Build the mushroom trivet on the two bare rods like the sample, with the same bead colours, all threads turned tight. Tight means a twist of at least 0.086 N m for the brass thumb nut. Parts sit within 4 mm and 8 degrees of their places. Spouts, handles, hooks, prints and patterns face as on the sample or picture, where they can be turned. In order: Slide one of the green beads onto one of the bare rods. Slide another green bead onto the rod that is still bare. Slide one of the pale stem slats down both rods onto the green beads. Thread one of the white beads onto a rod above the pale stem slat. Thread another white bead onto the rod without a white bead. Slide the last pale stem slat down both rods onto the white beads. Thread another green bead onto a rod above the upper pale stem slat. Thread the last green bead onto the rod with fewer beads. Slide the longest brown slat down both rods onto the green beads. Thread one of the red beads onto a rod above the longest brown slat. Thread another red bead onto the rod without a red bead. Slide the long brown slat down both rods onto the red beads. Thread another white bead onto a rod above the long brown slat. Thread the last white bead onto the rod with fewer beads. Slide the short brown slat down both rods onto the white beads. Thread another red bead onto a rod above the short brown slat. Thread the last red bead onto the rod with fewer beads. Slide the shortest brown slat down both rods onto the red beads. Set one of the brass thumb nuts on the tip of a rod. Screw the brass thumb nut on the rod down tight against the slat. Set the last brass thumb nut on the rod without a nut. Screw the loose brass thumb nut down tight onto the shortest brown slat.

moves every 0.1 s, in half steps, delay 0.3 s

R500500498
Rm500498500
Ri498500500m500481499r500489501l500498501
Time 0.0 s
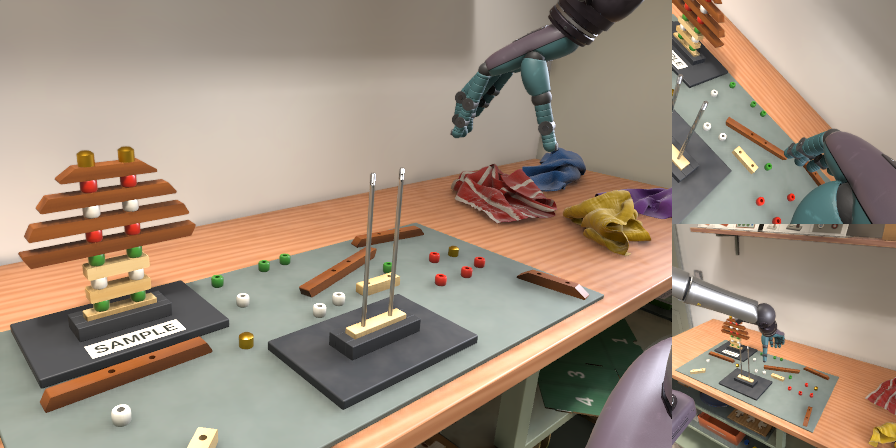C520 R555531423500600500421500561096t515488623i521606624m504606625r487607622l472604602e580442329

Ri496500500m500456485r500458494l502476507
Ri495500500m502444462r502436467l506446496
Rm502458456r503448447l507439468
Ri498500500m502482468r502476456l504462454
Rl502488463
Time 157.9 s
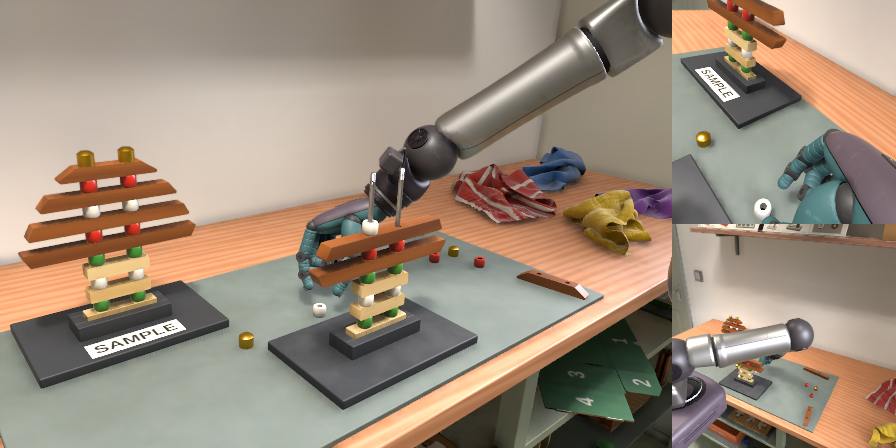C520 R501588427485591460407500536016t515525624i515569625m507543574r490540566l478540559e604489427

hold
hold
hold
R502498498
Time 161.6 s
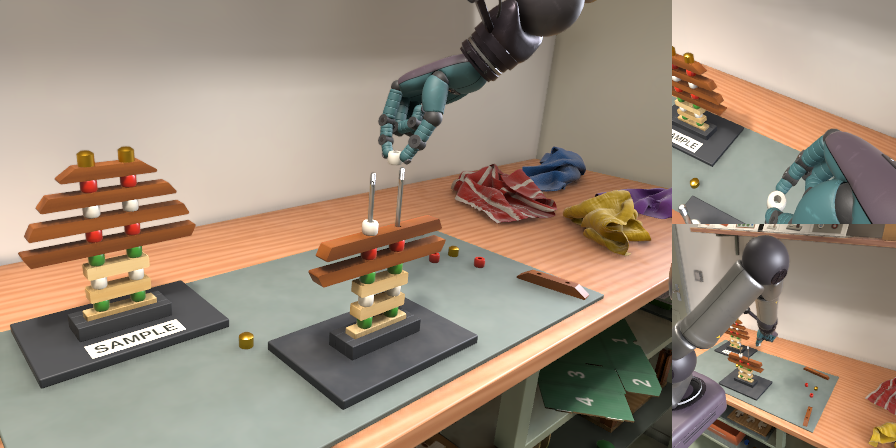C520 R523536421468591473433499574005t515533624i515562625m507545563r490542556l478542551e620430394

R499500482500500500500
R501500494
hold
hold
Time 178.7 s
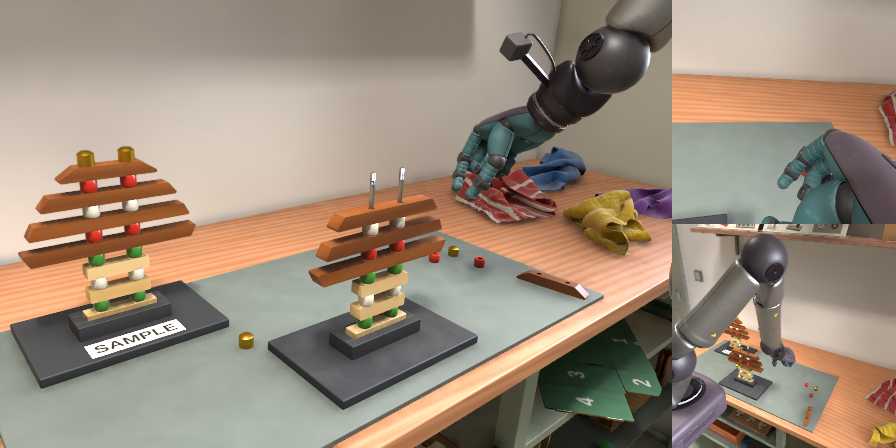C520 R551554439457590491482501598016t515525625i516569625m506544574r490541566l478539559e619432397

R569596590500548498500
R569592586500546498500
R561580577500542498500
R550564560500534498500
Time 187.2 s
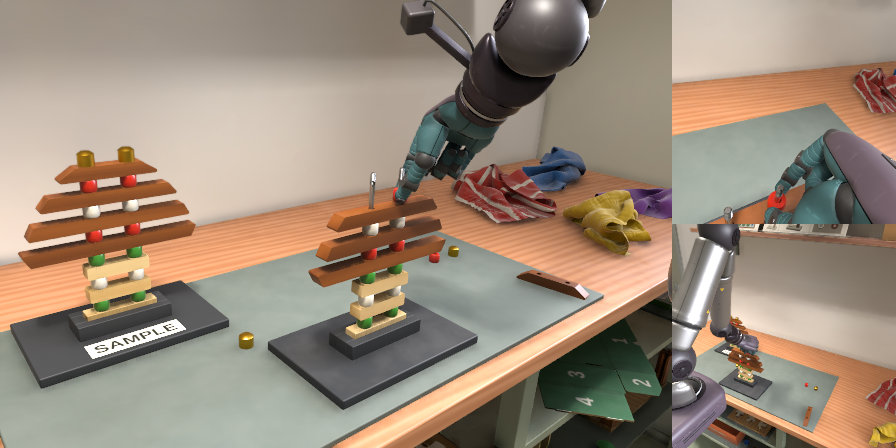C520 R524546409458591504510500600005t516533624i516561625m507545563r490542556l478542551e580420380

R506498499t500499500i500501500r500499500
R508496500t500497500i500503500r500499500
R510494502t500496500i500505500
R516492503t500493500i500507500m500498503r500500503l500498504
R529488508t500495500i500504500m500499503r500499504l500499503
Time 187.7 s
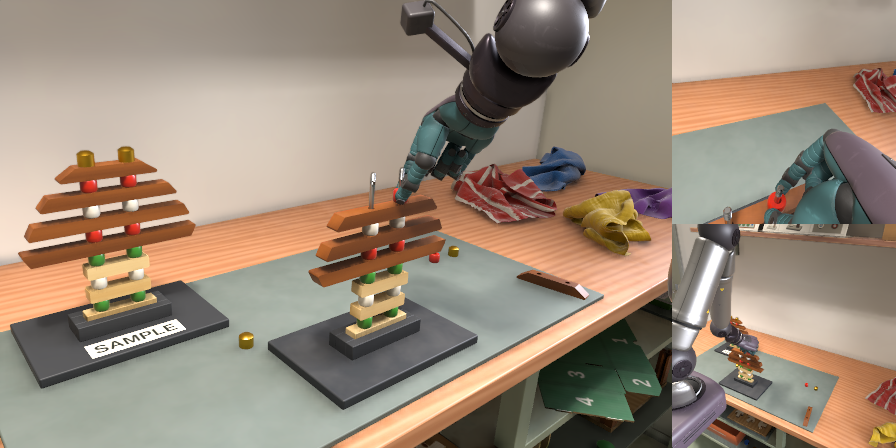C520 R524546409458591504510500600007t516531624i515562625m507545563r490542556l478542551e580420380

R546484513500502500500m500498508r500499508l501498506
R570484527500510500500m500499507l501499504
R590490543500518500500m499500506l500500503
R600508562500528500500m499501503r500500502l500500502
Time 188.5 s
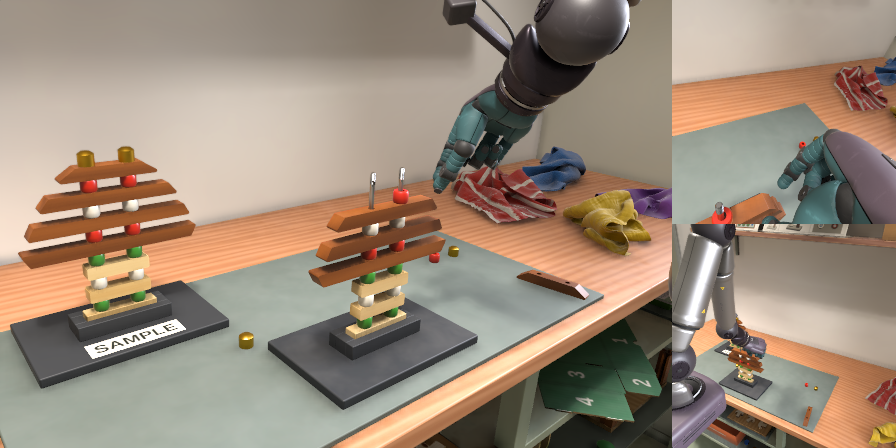C520 R538544415458591507518500598016t515525624i516569625m506543572r490540565l478540558e588416376

R560584603502540500500
R548590603502540498500
R538594603502540498500
R523594606500540498500
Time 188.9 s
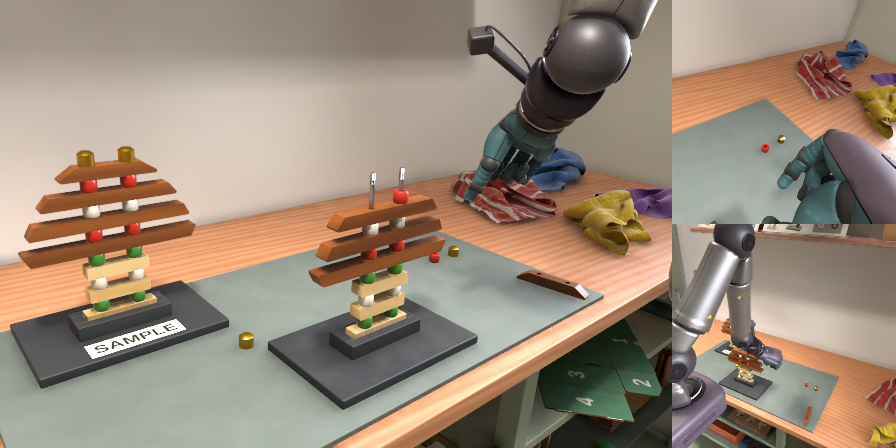C520 R551552431460591515538501593016t515525624i516569625m506543574r490540566l478539559e590423389

R510592608500540500500e468600575
R493588611500540500500e459600566
R482582608500538500500e455600557
R474570597500534500500e453590542
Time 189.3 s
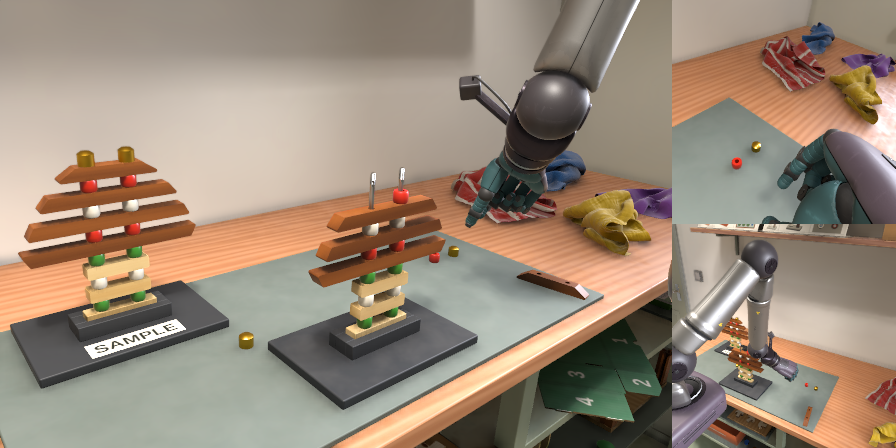C520 R558567448465591524557500582016t515525624i516569625m506543574r490540566l478539559e587438405

R473554578500528500500e460576531
R481534549e476552520
Re486528510
hold
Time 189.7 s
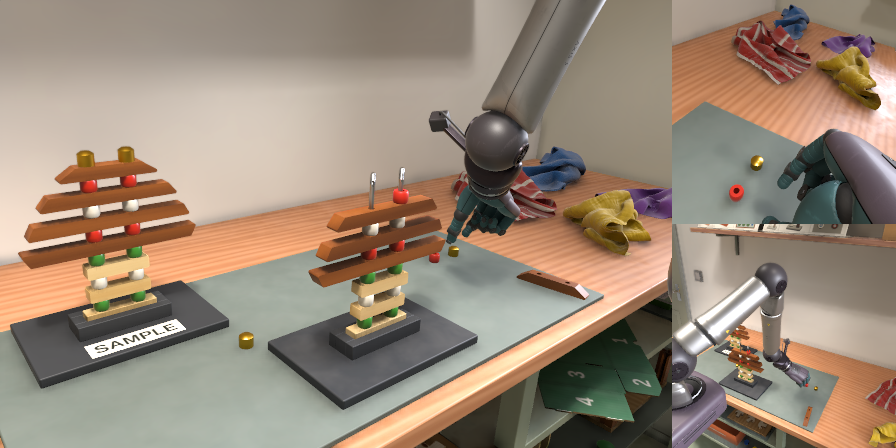C520 R556581466471591530573500569016t515525624i516569625m506543574r490540566l478539559e580453414

hold
hold
hold
hold
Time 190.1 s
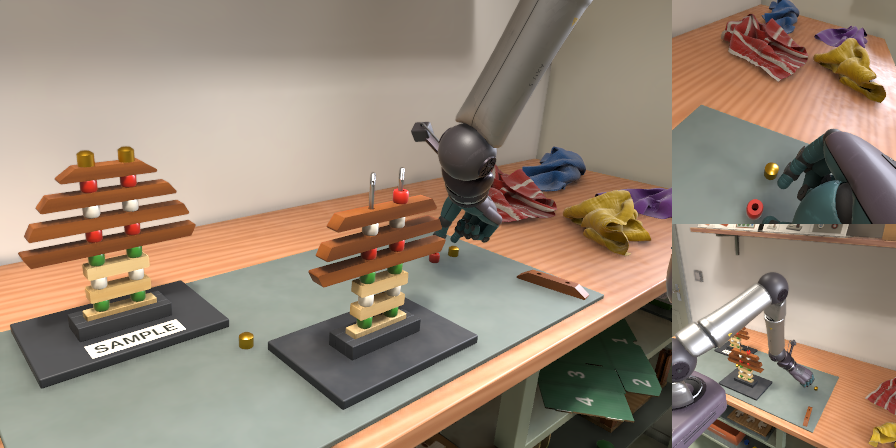C520 R554585472473591532578500563016t515525624i516569625m506543574r490540566l478539559e577459416

R492512509
R485524517502500498500
R480536521
R482540519
R490534510
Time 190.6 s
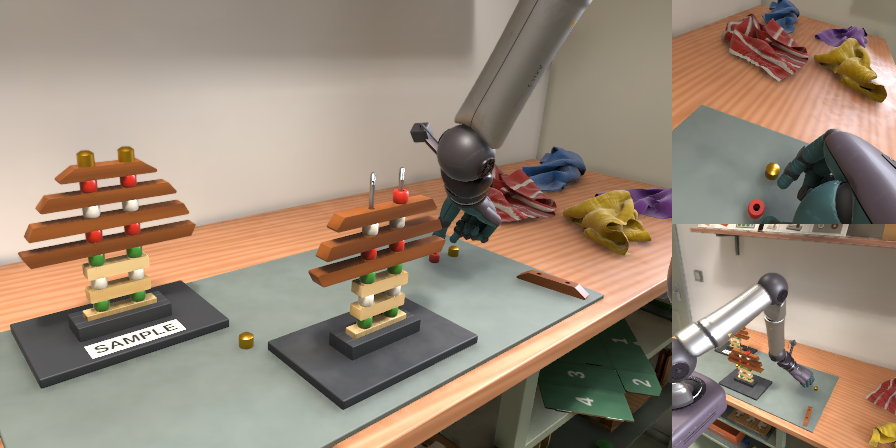C520 R553586473473591533578500563016t515525624i516569625m506543574r490540566l478539559e577459417

R495526505
R500514502
hold
hold
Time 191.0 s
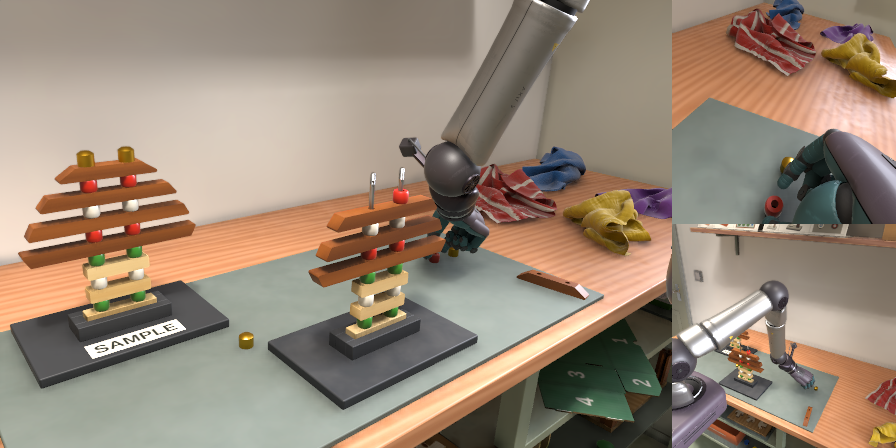C520 R550592476474591533578499563016t515525624i516569625m506543574r490540566l478539559e574466419

hold
hold
hold
R500498498
R498498498
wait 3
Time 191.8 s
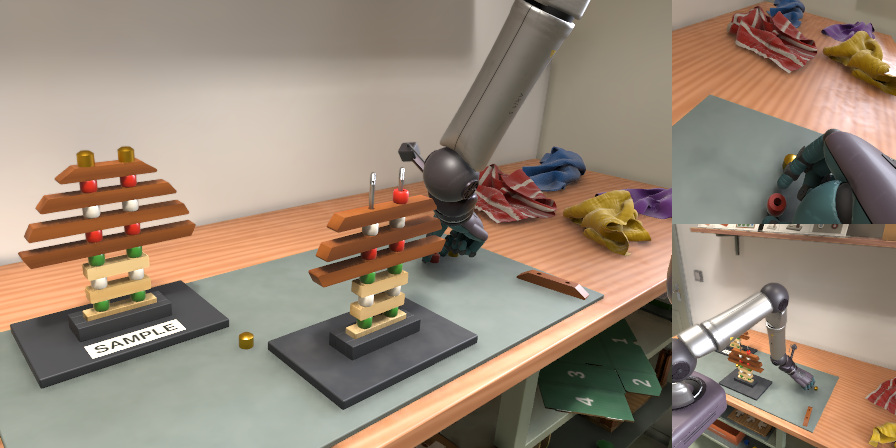C520 R550593476474591533578499563016t515525624i516569625m506543574r490540566l478539559e574468419

Rt500505500i500495500
hold
Ri500495500
Rt500504500i500495500
Rt499504500i500495500
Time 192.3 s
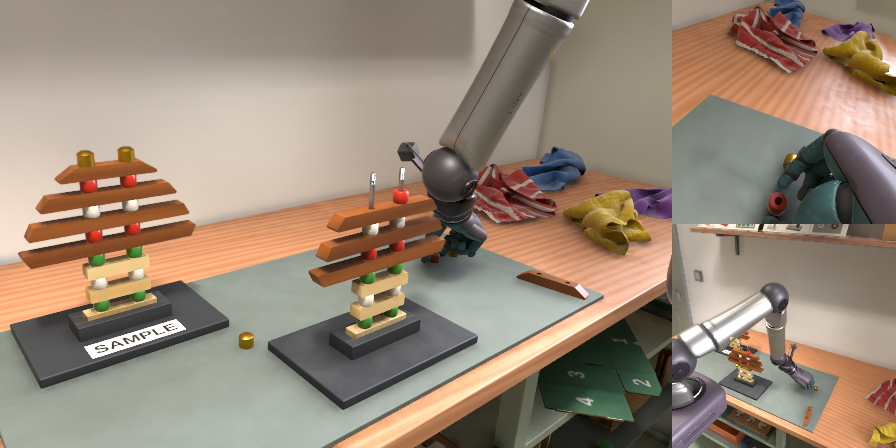C520 R550593476474591533578499563015t515526624i516568626m506543574r490540566l478539559e574468419

Ri500494500
Rt500501499i500497499
Rt501505498i501494498m500500499r500500499l501500499
Rt501510497i501491497m500500497r500500497l501500497
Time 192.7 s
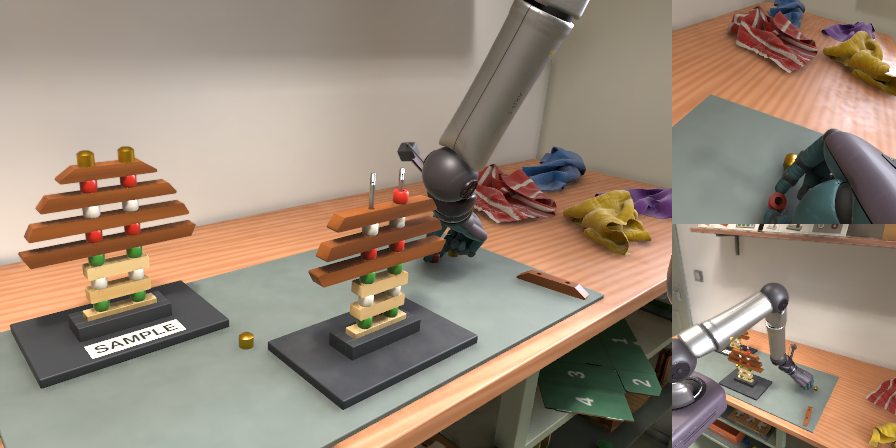C520 R550593476474591533578499563007t515531624i516562626m506543574r490540566l478539559e574468419

Rt501511497
R502496498m500500497r500500497
R501488494500500502500i502491497m500500497r500500497l501500498
R500474488m500500497l501501498
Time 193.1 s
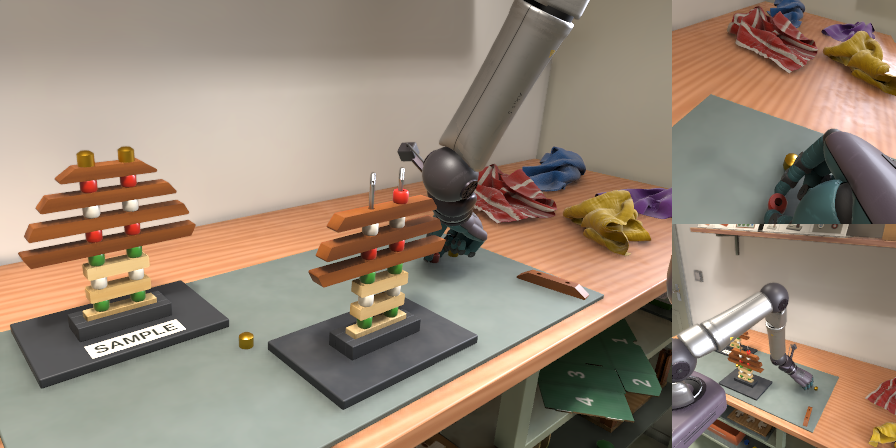C520 R550593476474591533578499563005t515531624i516560625m506543573r490540565l479539558e574468419

R494454477m500500497r500500497l500501498
R489436461i501491497m500500497l500500498
R478418443500502502500m500500497r500501497l500500498
R469408427498504500500
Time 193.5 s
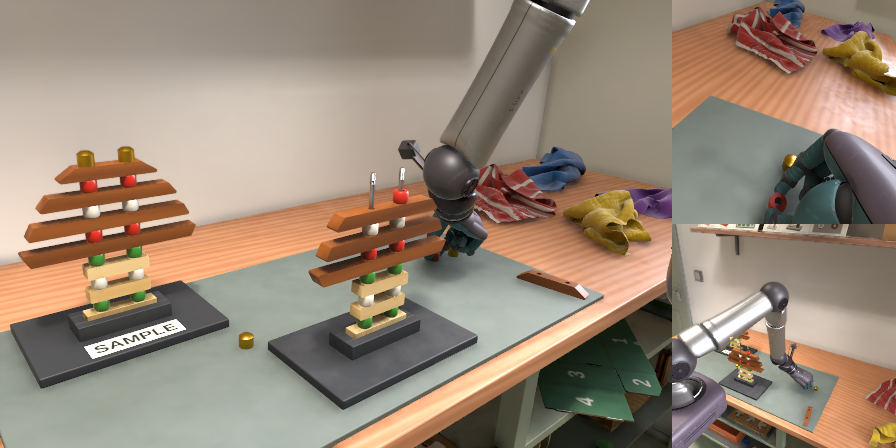C520 R550592475473590533578500563005t515532624i516560625m506544569r490540561l479540555e574467419

R461406413498506500500m500500497r500501498l500501498
R455408406500506500500
R451412401500506500500m500501498r500501498
R447414401500506500500e488434447
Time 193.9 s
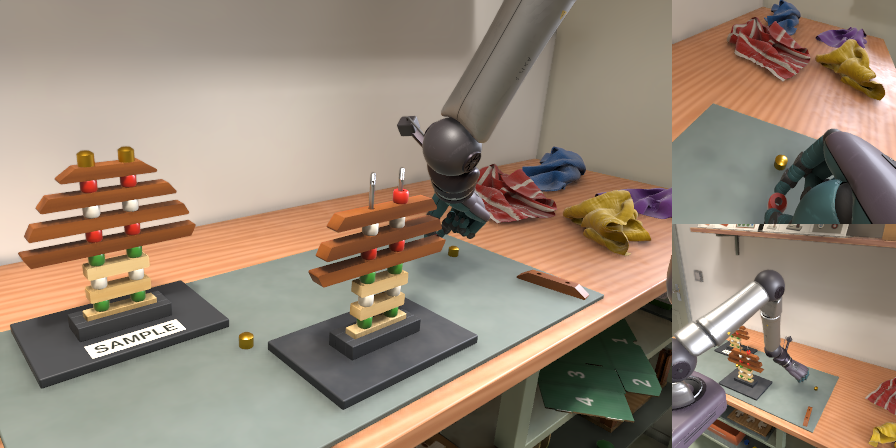C520 R547581468473590533578500562005t515532624i516560625m506544566r490541558l479540553e574456414

R446416398
R448418399500504500500
R448418399500506500500
R448416399
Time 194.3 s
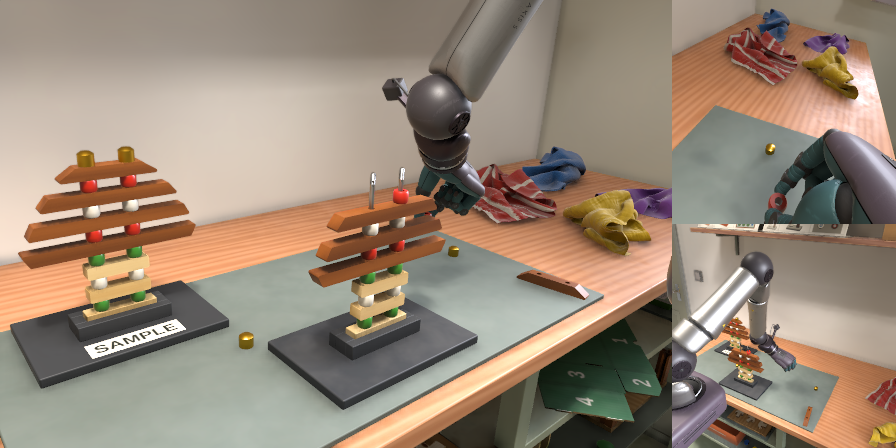C520 R540567453474590534580500560005t515532624i516560625m506545564r490542556l478541551e572443405

R450416399498506500500
R452416399498506500500
R452416399
R452418397500506500500
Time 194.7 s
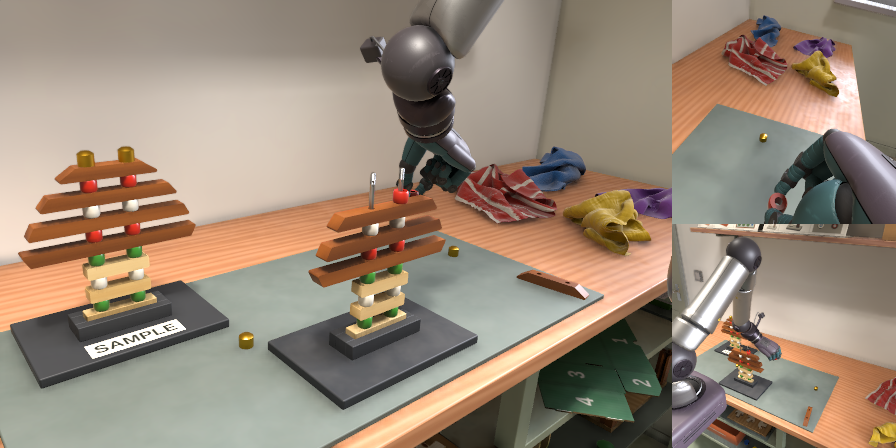C520 R531553437475590535582500557005t515532624i516560625m506545564r490542556l478541551e570434396

R453430391
R454446386500506500500
R459468395
R468486411500504500500
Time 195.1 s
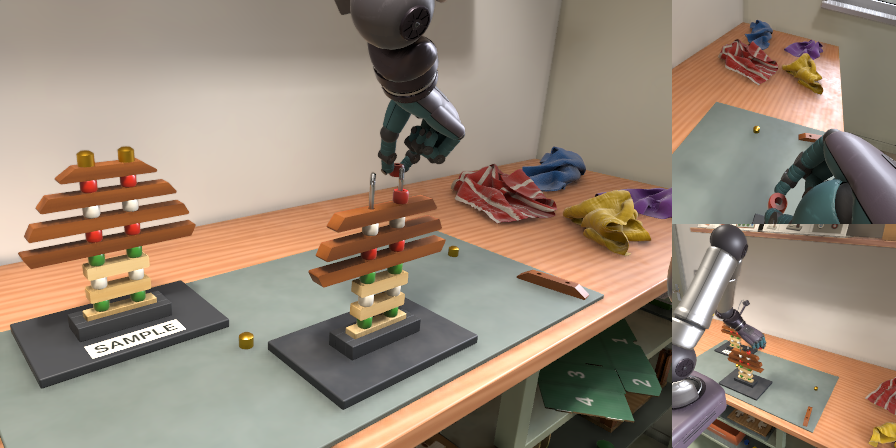C520 R523540421476591535584501555005t515532624i516560625m506545564r490542556l478541551e569427386

R482498442
hold
R500500490
hold
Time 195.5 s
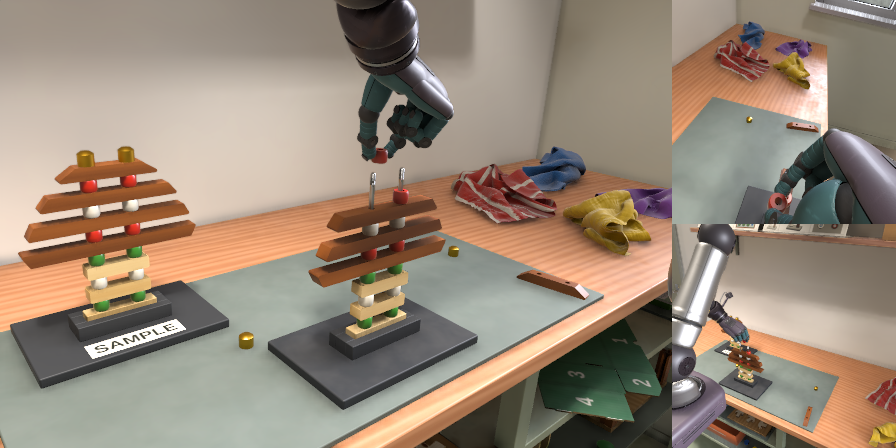C520 R516534405477590536585500553005t515532624i516560625m506545564r490542556l478541551e565425380

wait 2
R502504500
R502508502498500500500
R504512503
R504512503
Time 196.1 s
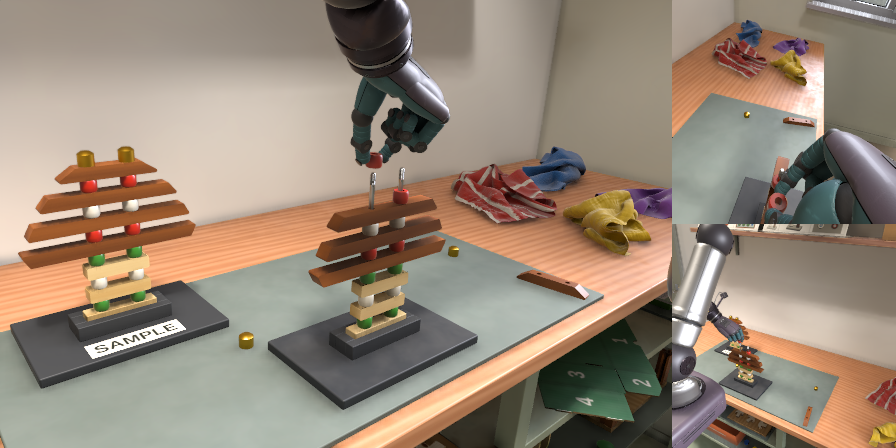C520 R514534401478590536585500552005t515532624i516560625m506545564r490542556l478541551e563426379

R504512501
R502512498
R502510498
hold
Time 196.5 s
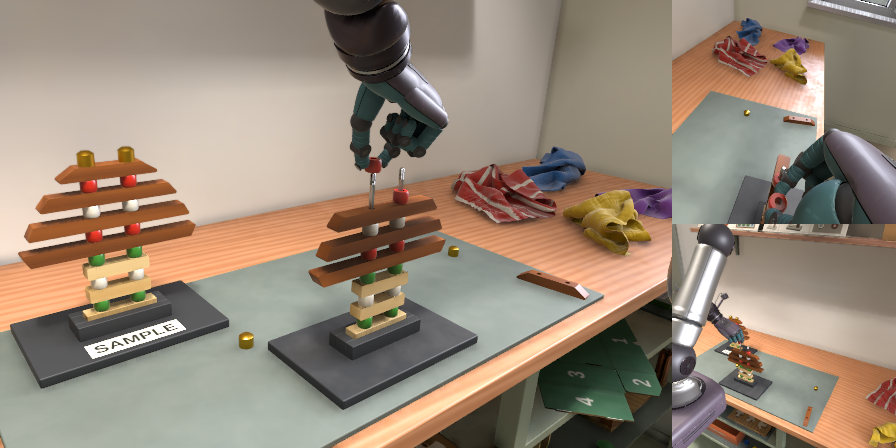C520 R514535401478591535585500552005t515532624i516560625m506545564r490542556l478541551e562426380

hold
hold
hold
hold
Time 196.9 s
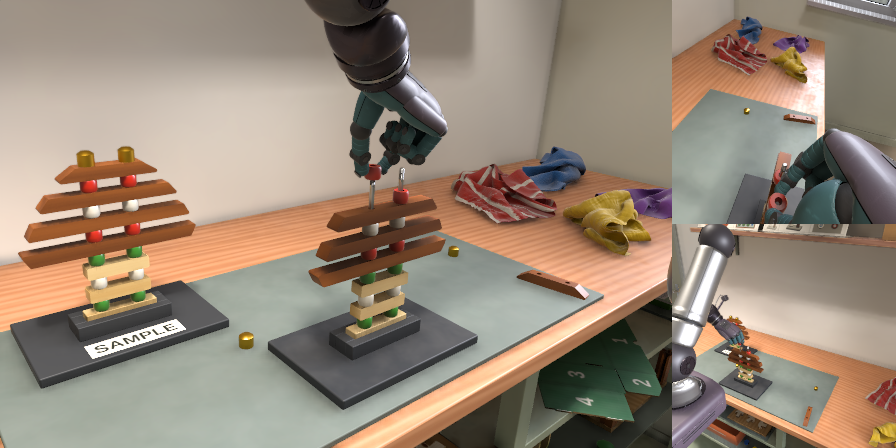C520 R514537401478591535585500552005t515532624i516560625m506545564r490542556l478541551e561427380

R504498501
R506498501
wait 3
R502524500
R502546500
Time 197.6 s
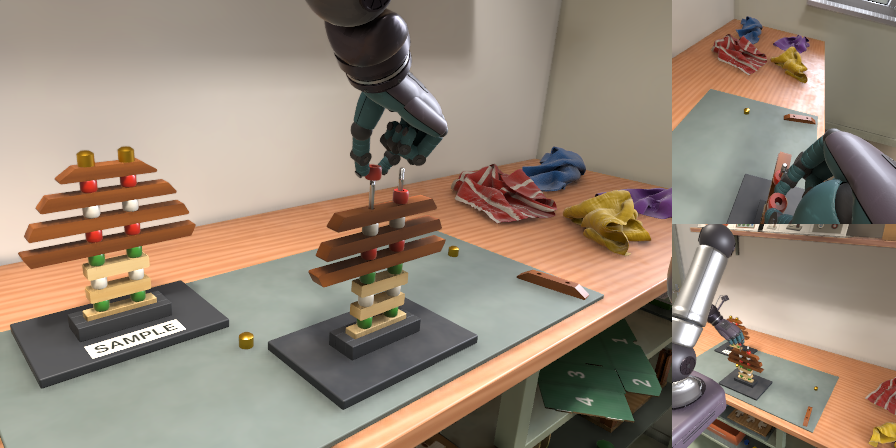C520 R515537401478591535585500552005t515532624i516560625m506545564r490542556l478541551e561427380

R502554500
R504544501
R504524499
hold
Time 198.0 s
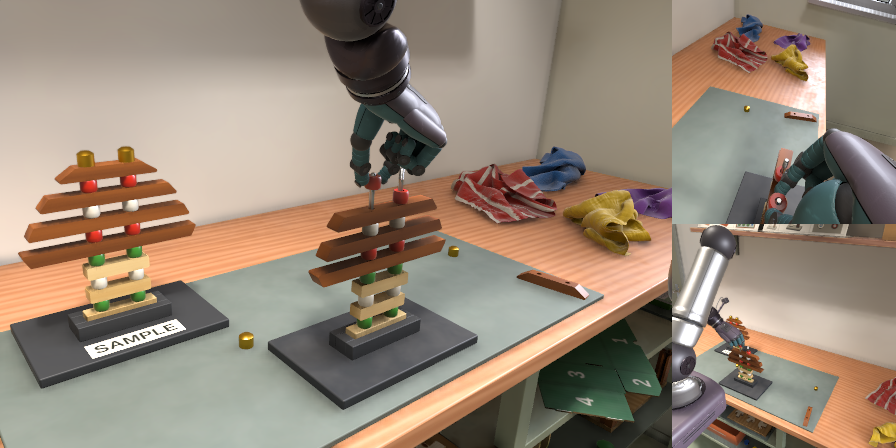C520 R514541401478591535585501552005t515532624i516560625m506545564r490542556l478541551e560429381

R504504499
hold
hold
hold
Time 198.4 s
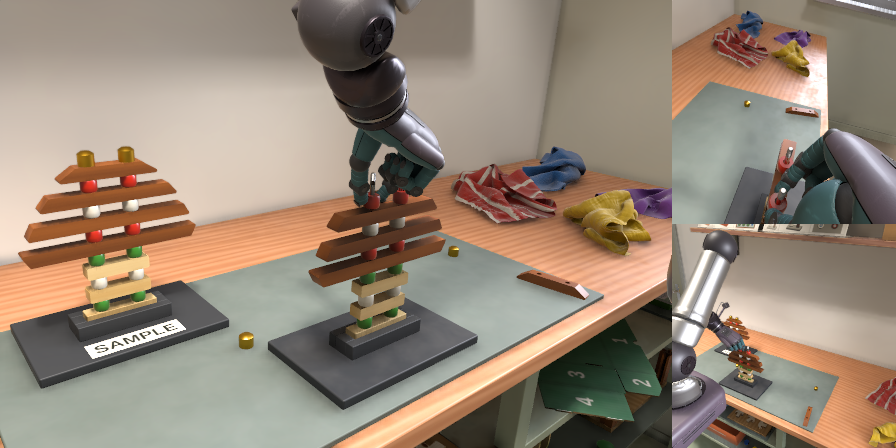C520 R515546401478591535585500552005t515532624i516560625m506545564r490542556l478541551e556432383

R504498499t501505499i501495499
R505498497500500498500t499500500i500499500
Rt500498500i500502500
R505498497t500496500i500504500
R507496495t500493500i499508500m500500502r500499502l500499502
R512496490t500494500m500499505r500499506l501498503
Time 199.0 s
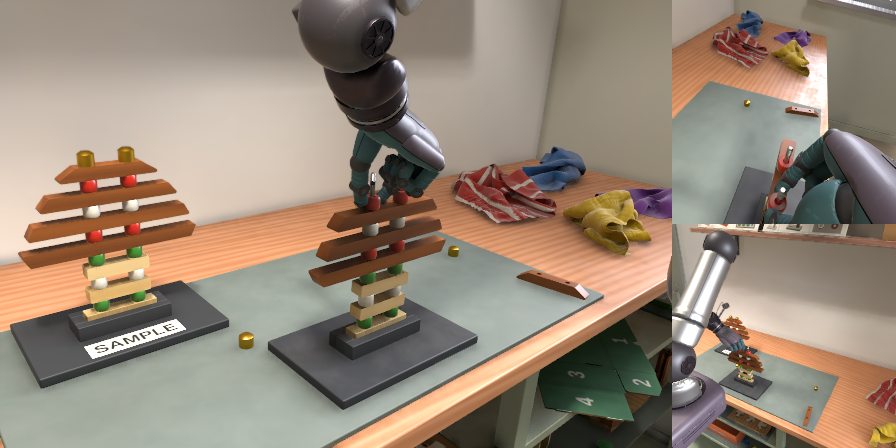C520 R515546401478591535585500552006t516531624i516560626m506545564r490542556l478541551e556432383

R523494484t500497500m500499504r500500505l500499505
R537496476m500498505r500499503
R558500474t500501500m500498504r500500502l500500502e521484496
R580508476500498500500m500499504r500500502l500500502
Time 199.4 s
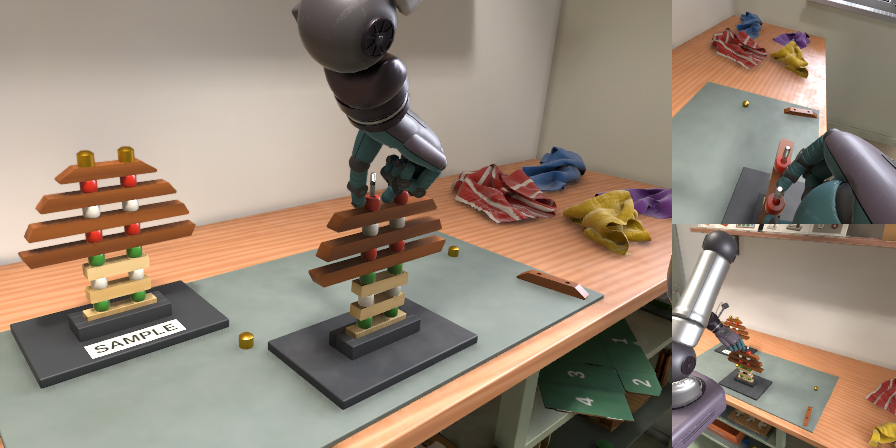C520 R515546401479591536585500552016t515525624i515567626m506544566r490541558l479540553e556432383

R604524489500494500500r500500502
R621538506500492500500m500501502r500500502l500500502
R627552528502490500500r499500502
R626560542500488500500m500501502r499500502l501500501
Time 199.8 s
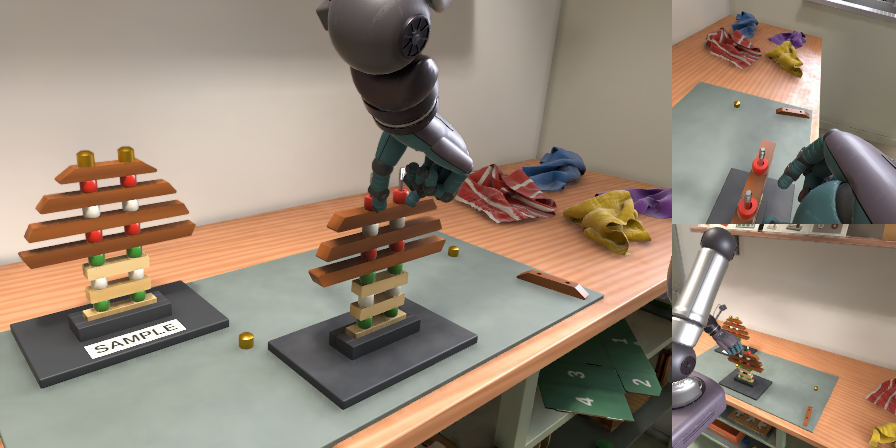C520 R522546397478591536585500553016t515525624i515569626m507542571r490541562l478539557e559430382

R624564554500488500500l501500501
R621566559500488500500e521532559
R620564565500488500500e528540568
R617562571500486500500e537546576
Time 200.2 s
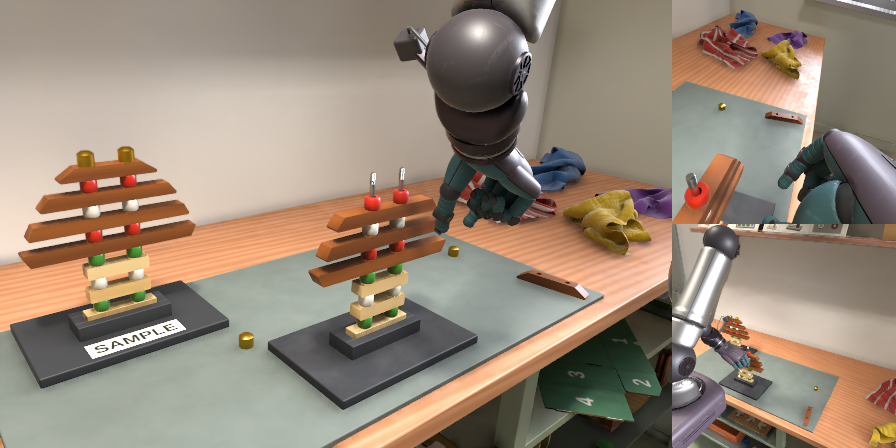C520 R541553400476591535582499557016t515525624i515569626m507543573r490541565l478539559e563429384

R614558576500486500500e548548578
R611554582500486500500
R607550589500488500500
R604546595500488500500
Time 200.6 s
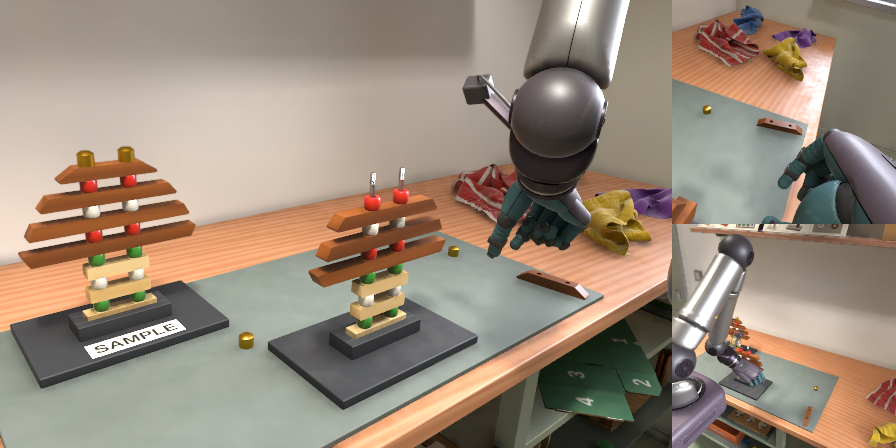C520 R559564410474591533578499562016t515525624i515569626m507543574r490541565l479539559e567435394

R602544598500486500500
R602546598500486500500
R604548595500486500500
R605550589502488500500
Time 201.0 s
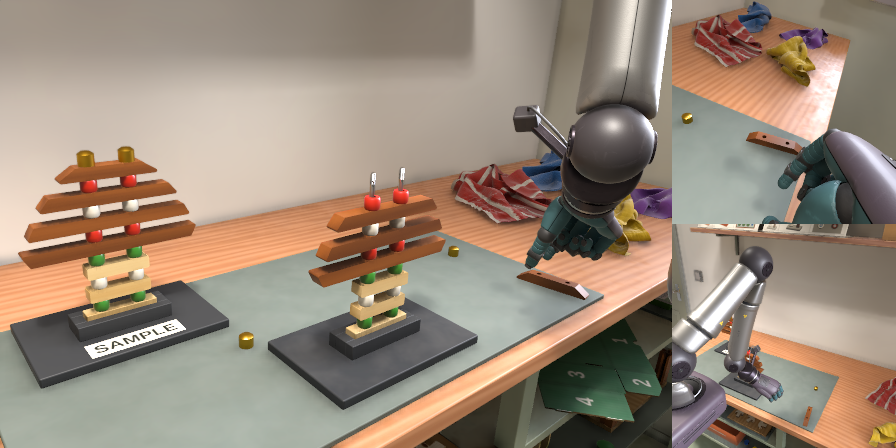C520 R576572424472591531574500568016t515525624i515569626m507543574r490541566l479539559e577441405

R597546571
R579538554
R551524532500498500500
hold
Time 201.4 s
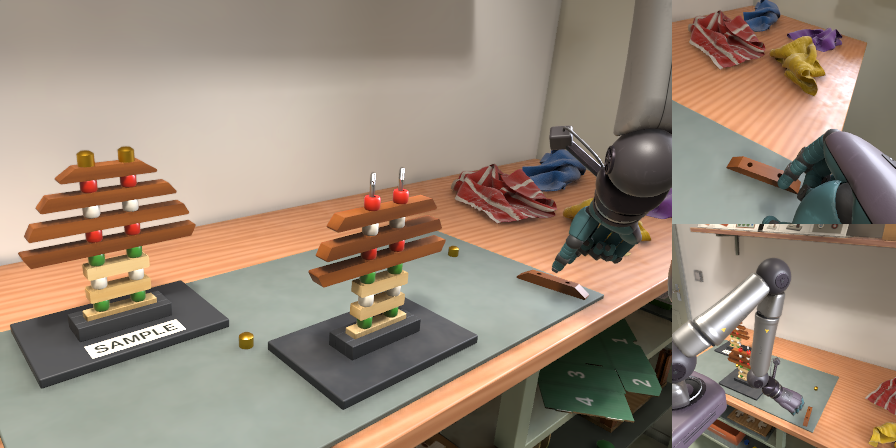C520 R592580440469591529568500573016t515525624i515569626m507543574r490541566l479539559e592448413

R509504504
hold
hold
hold
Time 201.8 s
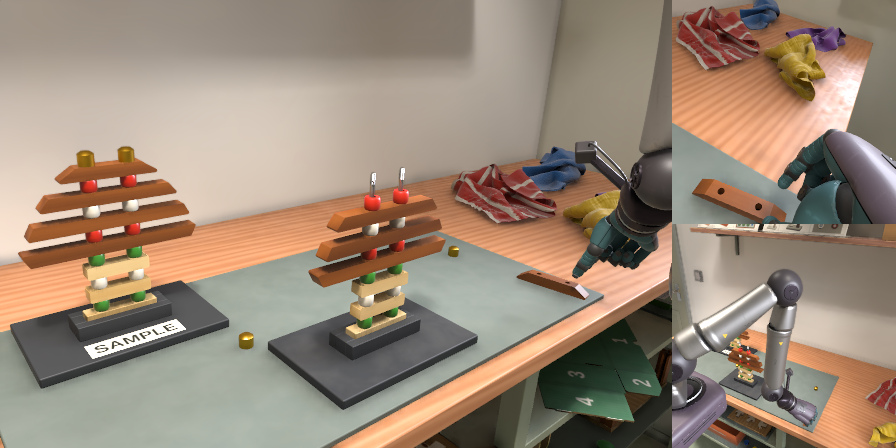C520 R602585447468591528567500574016t515525624i515569626m507543574r490541566l479539559e601452416

hold
hold
R498498498
R496498497
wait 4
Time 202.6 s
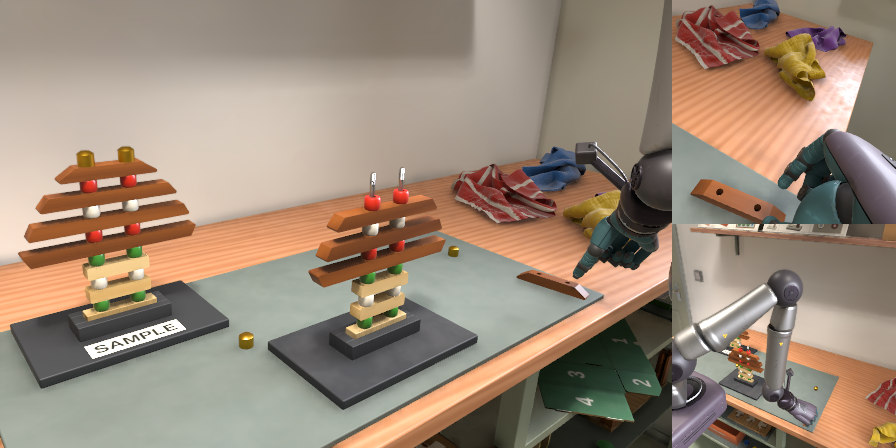C520 R602585447469591528567500574016t515525624i515569626m507543574r490541566l479539559e601453416

R491512506
R481526517
R474538521
R476540520
R483534513
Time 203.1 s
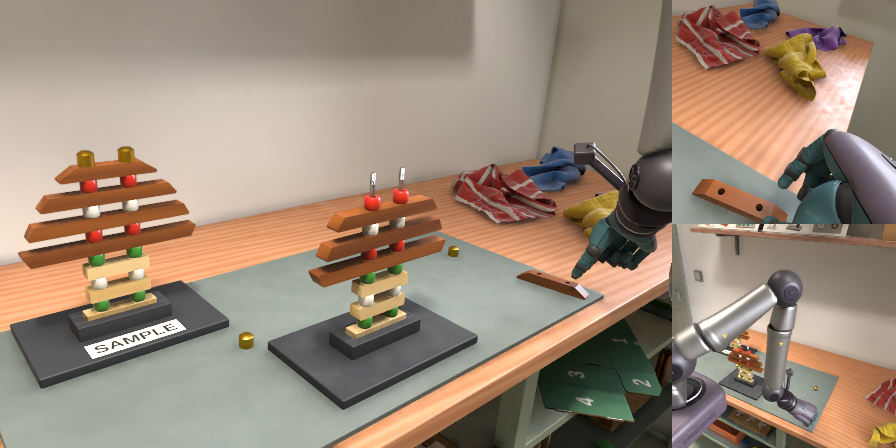C520 R601586447469591528567500574016t515525624i515569626m507543574r490541566l479539559e601453416

R493526505
R498516502
hold
hold
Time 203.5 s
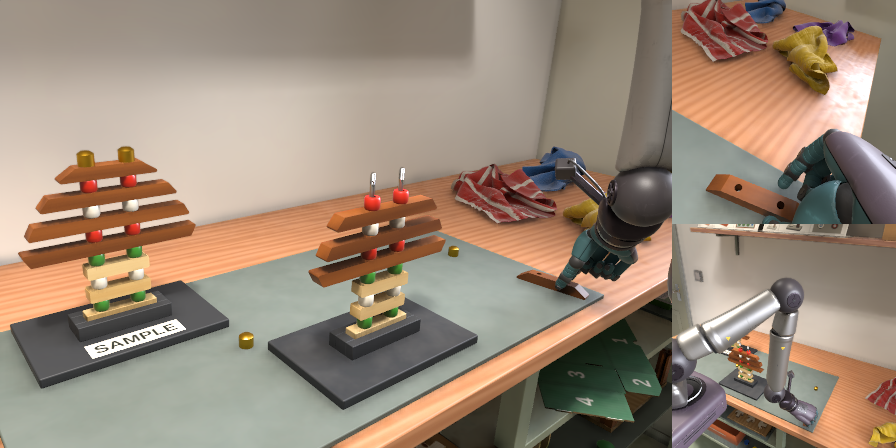C520 R598592451469591528567500574016t515525624i515569626m507543574r490541566l479539559e598459419

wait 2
Rt500504500i501493499
hold
Rt500504500i500494500
Rt500504500i500496500
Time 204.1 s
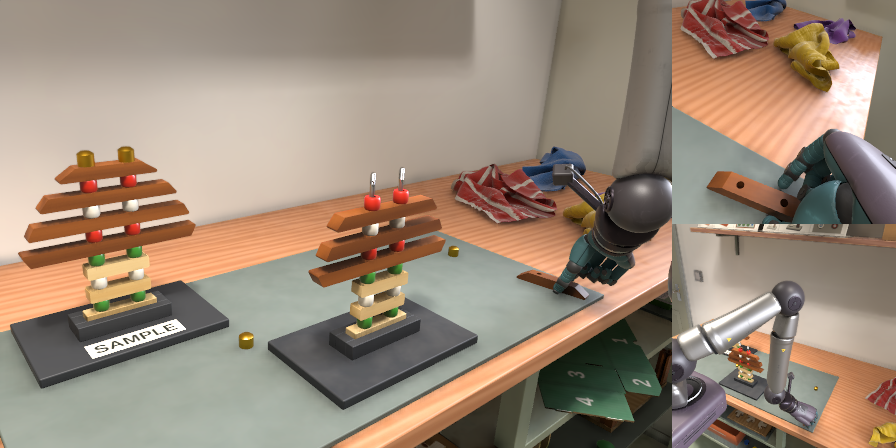C520 R597594451469591528567500574016t515525624i515569626m507543574r490541566l479539559e597461420

Ri500496500
Rt500504500i501495500
Rt500503499i501496499
Rt500508498i501491497m500500498r500500498l500500498
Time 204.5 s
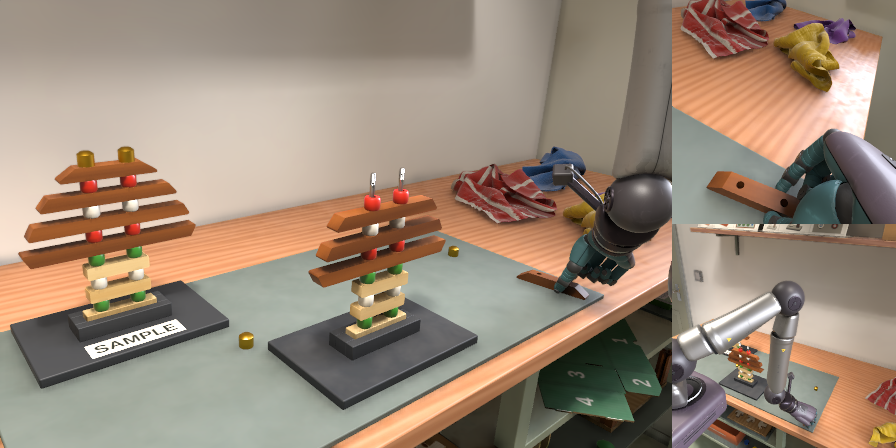C520 R597594451469591528567500574008t515529624i515562626m507543574r490541566l479539559e597461420

Rt501514495i502486494m500500497r500500497
Rm500500497l501500497
R500492498t501516495i502486495m500500497r500500497
R496480497m500500497r500500497l501501498
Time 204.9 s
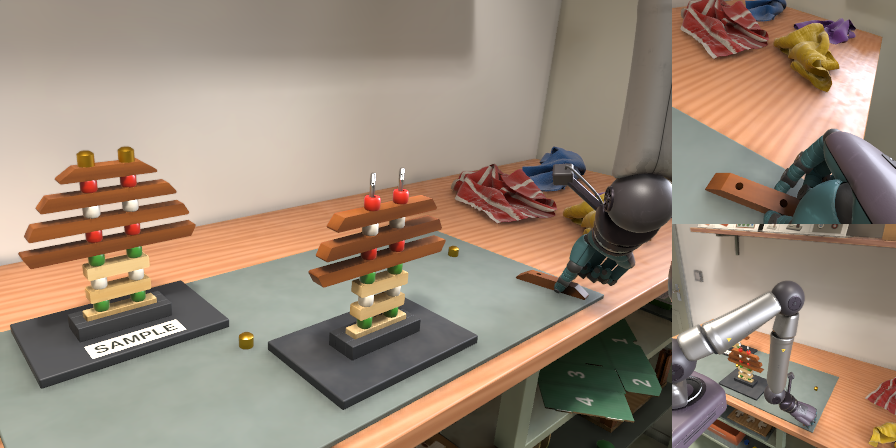C520 R597594451469591528567500574007t515530624i516560626m507543574r490541565l479539559e597461420

R490460498500494500500m500500497l500500498
R478438496500484500500t502515496m500500497r500501497l500500498
R462418495500472500500
R445402492500460500500m500500497r500501497l500501498
